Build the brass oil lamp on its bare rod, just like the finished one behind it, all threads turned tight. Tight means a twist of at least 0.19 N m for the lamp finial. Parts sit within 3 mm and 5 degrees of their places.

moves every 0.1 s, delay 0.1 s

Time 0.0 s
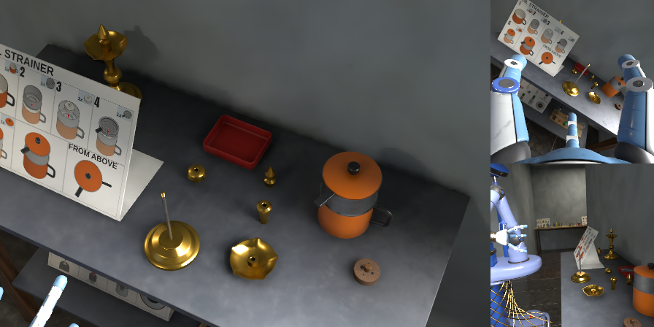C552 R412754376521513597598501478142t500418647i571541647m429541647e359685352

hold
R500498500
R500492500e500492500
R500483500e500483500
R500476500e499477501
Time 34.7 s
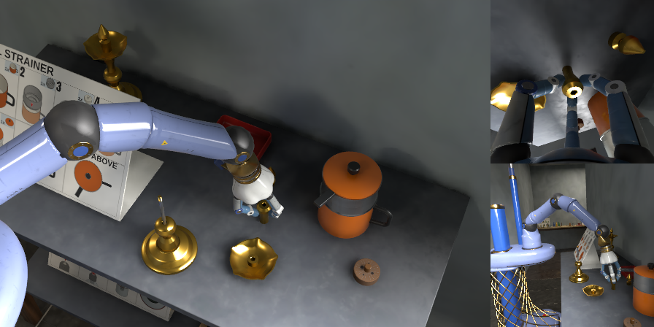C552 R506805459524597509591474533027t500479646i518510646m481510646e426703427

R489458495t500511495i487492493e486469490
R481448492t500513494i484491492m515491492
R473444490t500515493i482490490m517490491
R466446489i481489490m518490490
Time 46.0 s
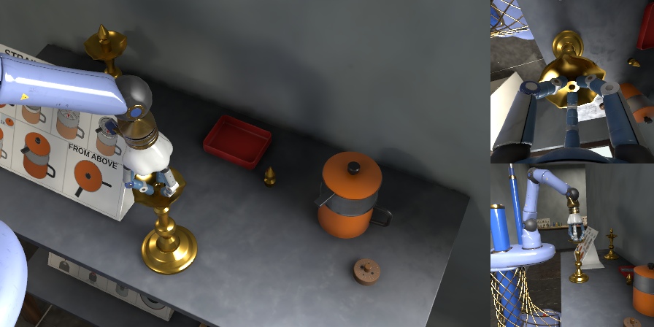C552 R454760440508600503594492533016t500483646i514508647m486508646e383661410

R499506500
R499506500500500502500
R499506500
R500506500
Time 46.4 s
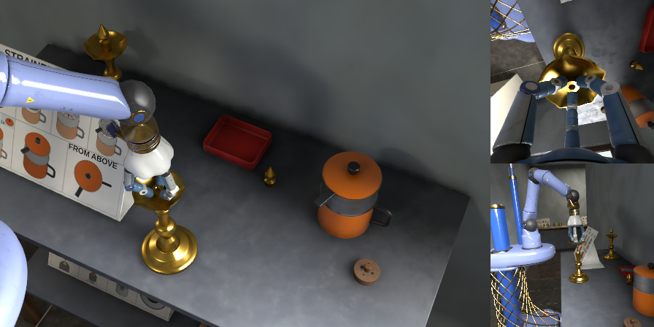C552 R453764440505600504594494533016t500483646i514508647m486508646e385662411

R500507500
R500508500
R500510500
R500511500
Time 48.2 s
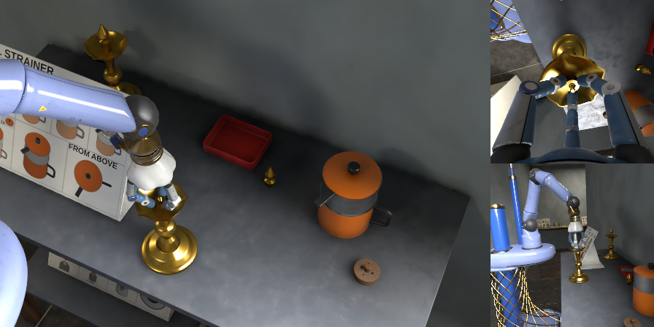C552 R453770440505600504594494533020t500481647i516508647m485509647e388663411

R500481500t500494500i506504500m495503500
R503481502t500491500i509505500m492504500
R510484508m493504500
R522489519501499500500i504503500m495502500
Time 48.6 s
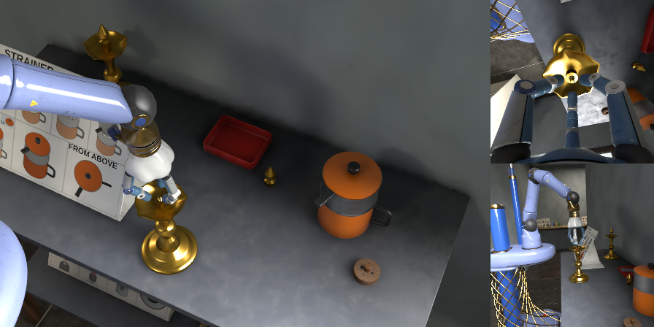C552 R454763441505600504594494533034t500474646i522512646m480512646e386662410

R535493529501497499500
R543501536503494496500m499500501
R546508539505491493500t500500501
R546516539507489490500
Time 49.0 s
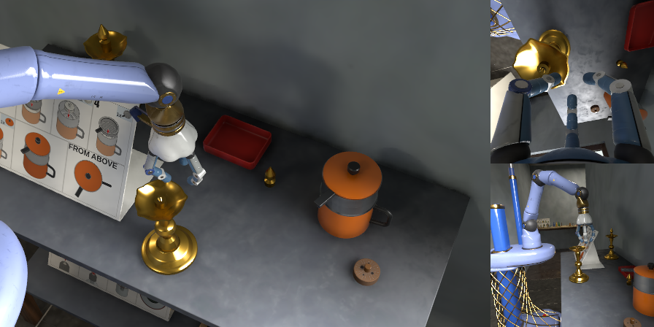C552 R471762455509599508591489540040t500472646i524514646m476514647e399670416

R545523537507488488500
R543529534507488487500
R543534533507488487500
R541539530506489487500
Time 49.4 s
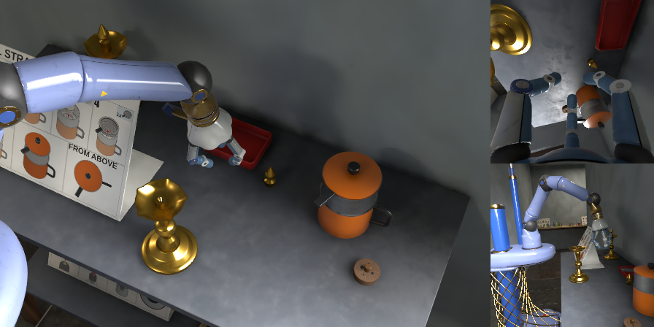C552 R487771469520596518581473552040t500472647i524514646m476514647e412681422

R538542528506491487500
R534545525505494490500
R529546521503497494500
R520540514
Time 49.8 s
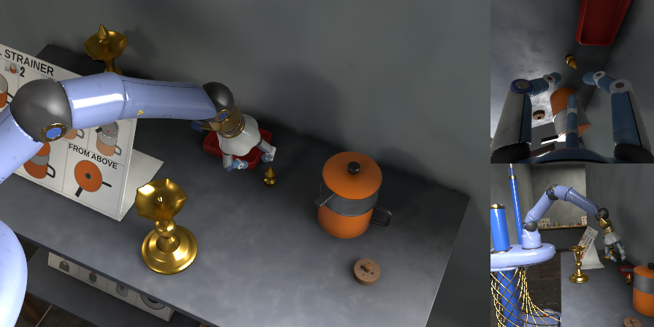C552 R503789480530592526571460558040t500472647i524514646m476514647e423698427

R510529507
R504516503
hold
R500501500500500499500
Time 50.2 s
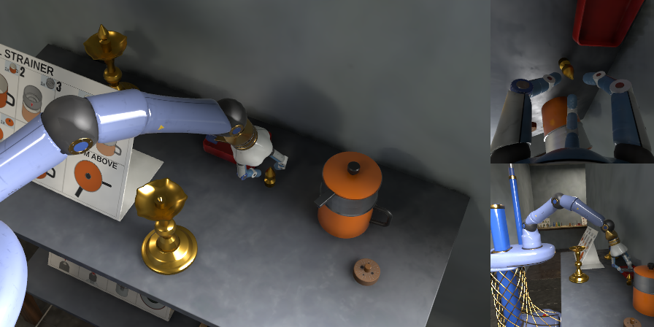C552 R507799483532591527570458558040t500472647i524514646m476514647e426704429

hold
R500501500
R501509501
R503517502
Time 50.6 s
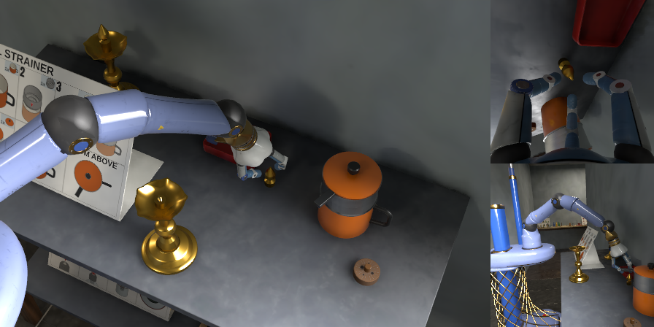C552 R508799483532591527570458558040t500472647i524514646m476514647e426705430

R504521502
R503519502
R502516502
R502512502
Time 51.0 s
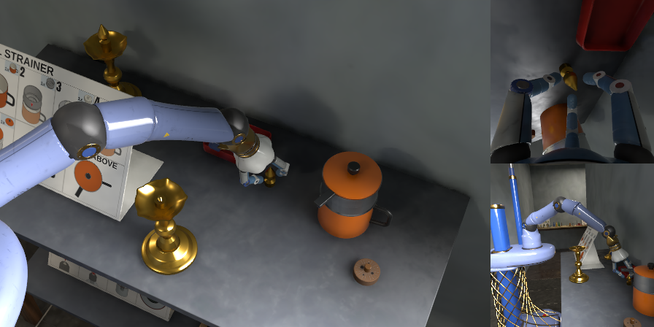C552 R509808484532591527570458558040t500472647i524514646m476514647e428711431

R501507501
hold
hold
Rt500504500i498499500m503499500
Rt500506500i496497500m505497500
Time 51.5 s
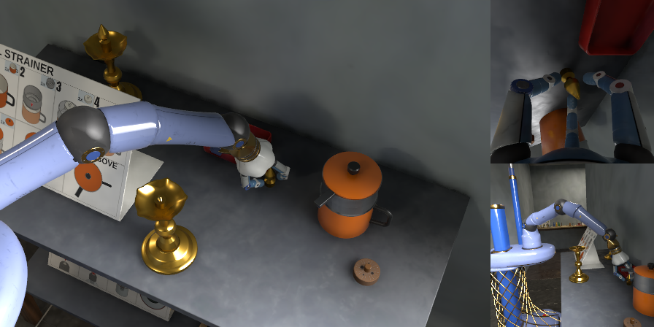C552 R509810484532591527570458558039t500473647i524514646m477513647e429713432

Rt500506500
Rt500506500i496497500m505497500
Rt500506500i496498500m505497500
Rt500506500i496498500m505497500
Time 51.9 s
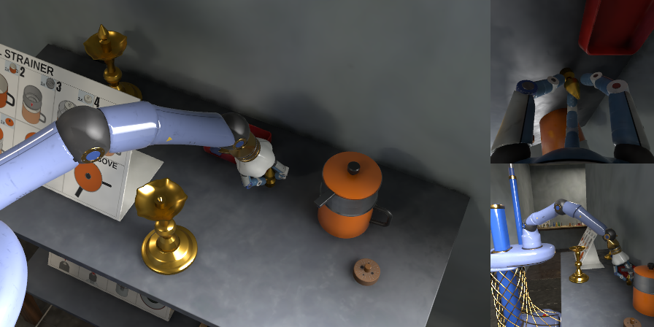C552 R509810484532591527570458558026t500480647i519511647m482510647e429713431

Rt500500499i496498500m501500499
Ri496498500
Rt500506498i497498498m506496497
Rt500512497i491495495m513492495
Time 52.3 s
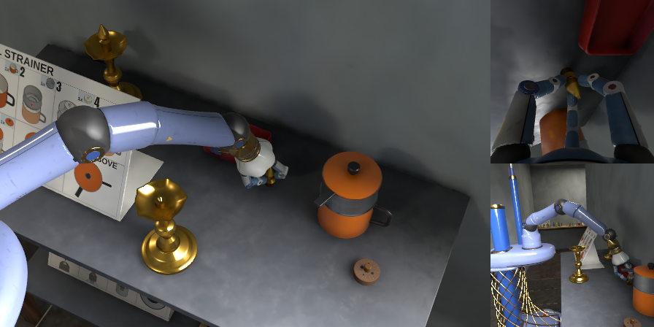C552 R509810485532591527570458558023t500481647i516509647m482511647e429713431

R500499500t500513495i488493493m516491493
R499493499m515491493
R497485498i487493493
R492471493i486493493
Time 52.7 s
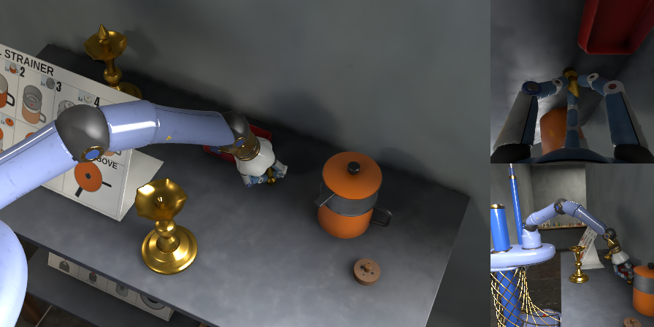C552 R509807484532591527570458558012t500489644i514507645m488507645e428710431

R486458488t500505498i489496495m510495495
R480450482t500503499i494497497m506497496
R474449478t500505498i495497497m507496496
R470450475t500495504i506504505m495503504
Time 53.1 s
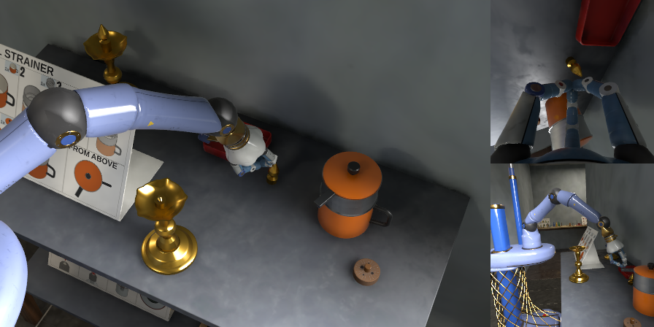C552 R499786476533590527569457558000t500493643i507504642m494504643e420692425

R468450473t500498504i504502505m497502504
R466453473t500499503i502501504m499501503
R465456472t500503501i498499501m502499501
R470466475t500505500i496498500m504498500
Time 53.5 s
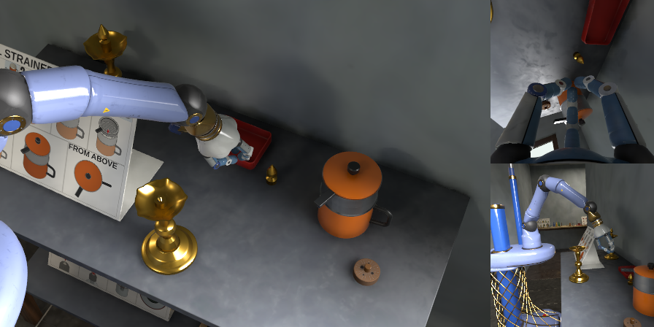C552 R485767465534590527569457558003t500492647i510506647m492505646e404673415

R484483487t500505500i495497500m504497500
R496496497m504497500
Rt500502499m502498499
Rt500506497i494496496m506496496
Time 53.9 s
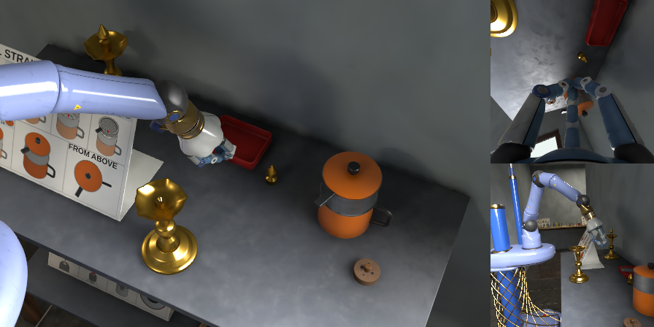C552 R483765463533591527569458558000t500493648i508504648m493504648e400669412

hold
Ri494497497m506496497 B500497500
B500489500
B500479500
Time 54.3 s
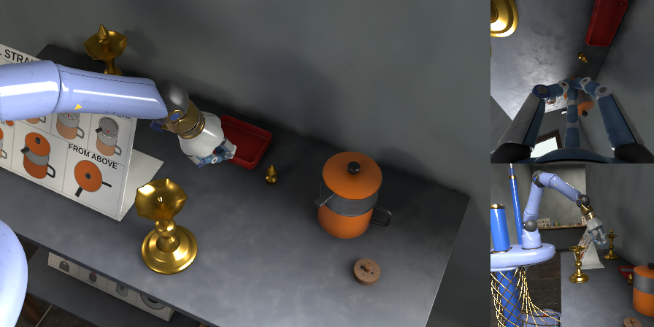C552 R485764462533591527569458558000t500494647i507504647m494504647e401669411

B500470500
B500463500
Ri495497497 B500456500
Rm505497497 B500451500
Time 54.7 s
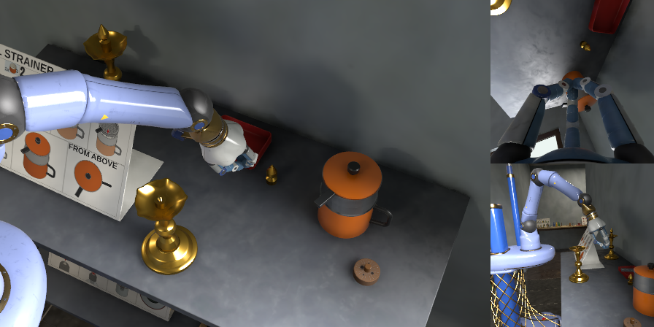C552 R500764454533591527569458558000t500494647i507504647m494504647e415669405

B500447500
Rt500505497 B500448500
B499449500
B499454500
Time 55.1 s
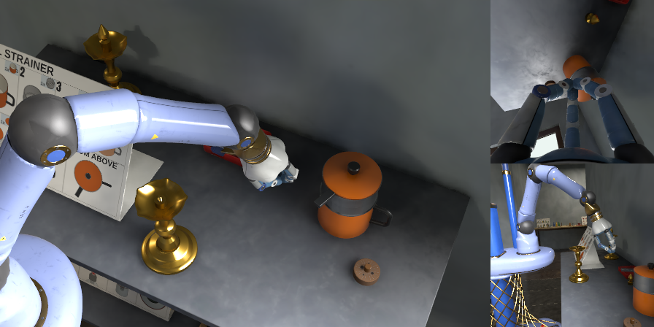C552 R517765446532591527570458558000t500494647i507504647m494505647e434669395

B500458500
B500466500
Rt500504498 B500474500
B500485500
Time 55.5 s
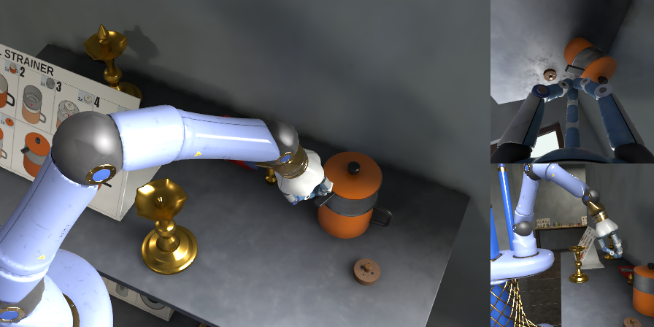C552 R530765439532591527570458558000t500494647i507504647m494505647e447669388

hold
hold
hold
hold
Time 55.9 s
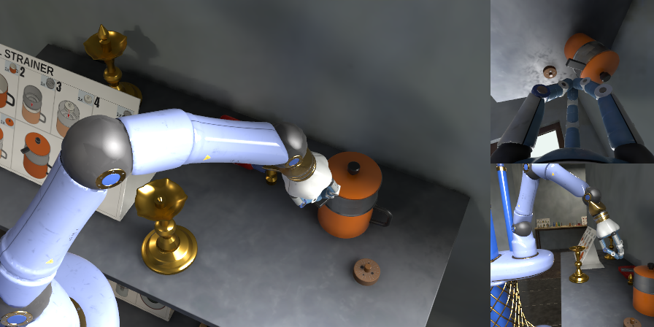C552 R531765438533591527570458558000t500494647i507504647m494505647e448669388

R496505510499497500500
R490510522497493500500t500500498i498499498m501499498
R487514531493483500500t500489500i508504500m492505500
R487515534490473500500t500481500i516509500m483510500
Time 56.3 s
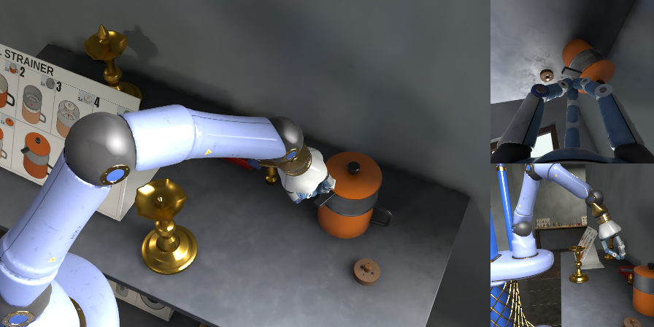C552 R528768446529592526562461568003t500491646i508505646m492505646e450671391

R487515534489467500500t500480500i517510500m483510500
R487515532489466500500
R487515531489466500500i505503500
R488516531489466500500t500499500
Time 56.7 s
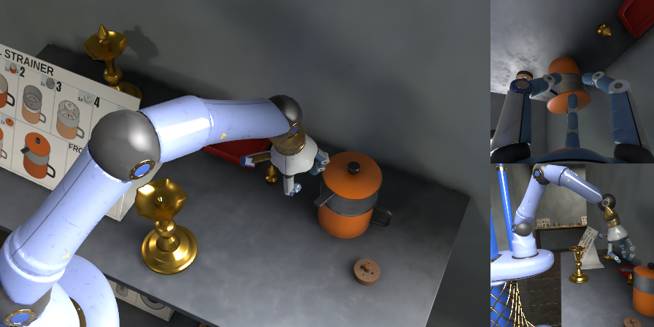C552 R522775460518596522522475594041t500471646i524514647m476515646e457678398

R489517530489466500500m499500500
R489517530490465501500t500501500m500499500
R489518529490466501500
R489520528491466501500
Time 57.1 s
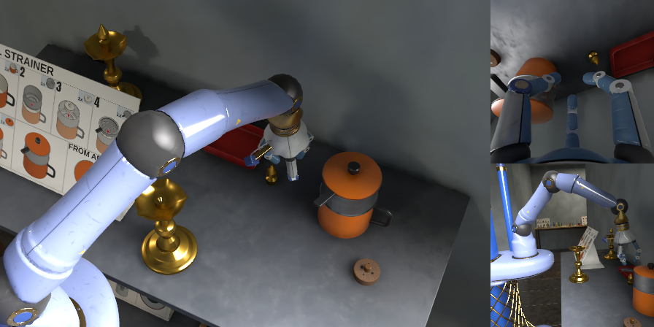C552 R517782472508599513473489596041t500472646i524514647m475514646e463689407

R489522528491465502500
R490523526491466502500
R490528525492471502500
R490532523494477502500
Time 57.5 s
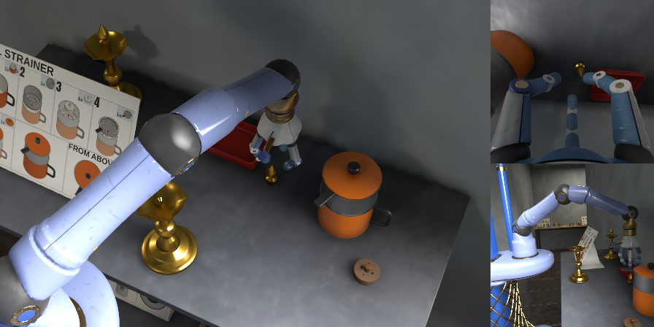C552 R513792482501600502432499573040t500472646i524514647m476514646e467704419

R493530515497486501500
R497523506
R499513501
hold
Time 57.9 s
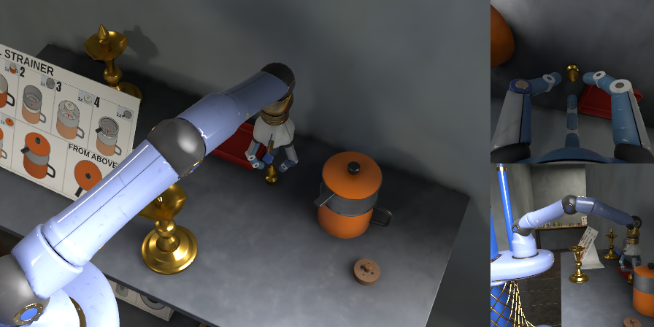C552 R511802486500600500424500564040t500472646i524514647m476514646e467713424

hold
hold
R500508499
R499517499
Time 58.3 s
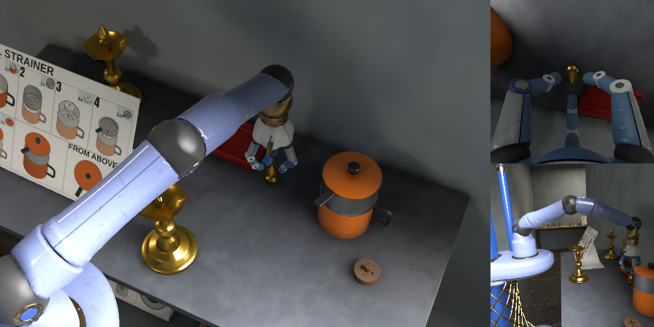C552 R511803486500600500424500565040t500472646i524514647m476514646e468713424

R499523499
R499522500
R499519499
R500515499
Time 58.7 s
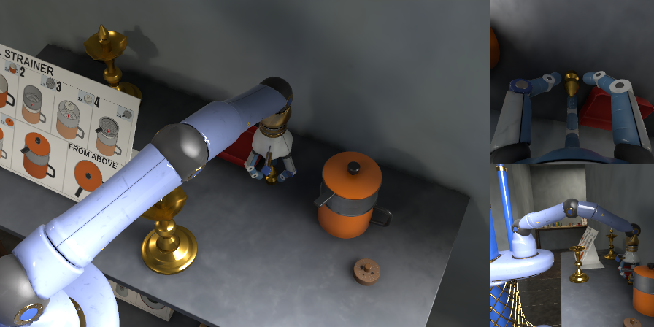C552 R510812486500600500424500565040t500472646i524514647m476514646e468718425

R500513499
R500511500
R500506500
hold
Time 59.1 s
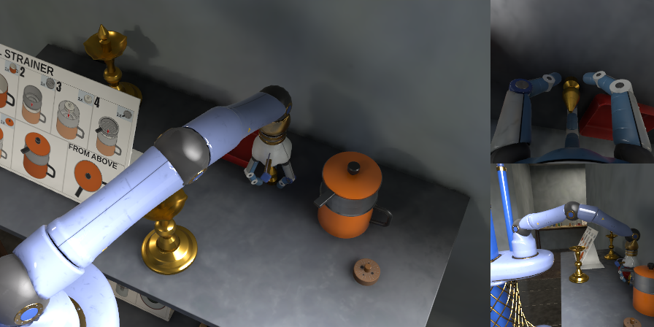C552 R510817486500600500424500565040t500472646i524514647m476514646e469720425

hold
hold
Rt500505500i496497500m504498500
hold
Rt500505500i496497500m504498500
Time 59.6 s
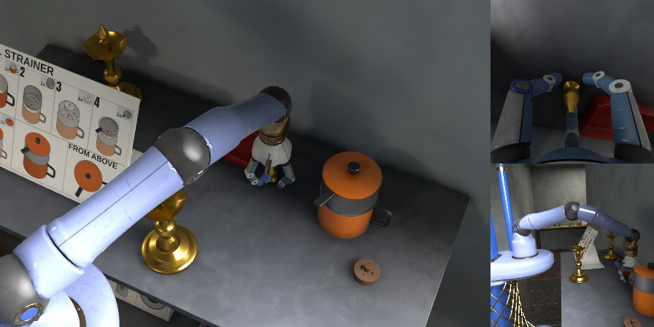C552 R510817486500600500424500565034t500476646i522512647m478513647e469720425

Rt500505500i495498500m504497500
Rt500505500i495498500m504497500
Rt500505500i495498500m504497500
Rt500505500i495497500m501500500
